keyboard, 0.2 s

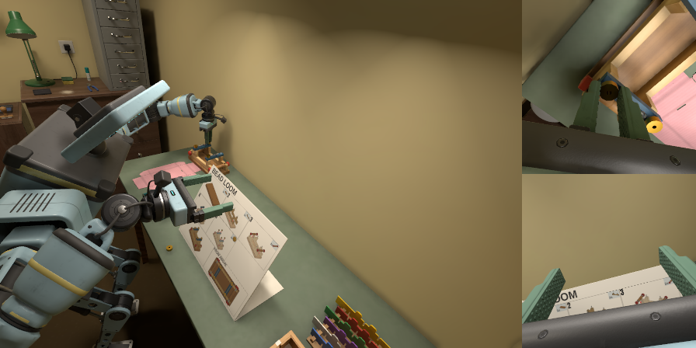R -67 387 493, 83 7 55, 55 3 -83, 110. L -223 649 1278, 0 100 0, -33 0 -94, 21. Base. Camera 770, 6 55 83, 99 -11 0

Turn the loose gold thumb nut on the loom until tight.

L> x9
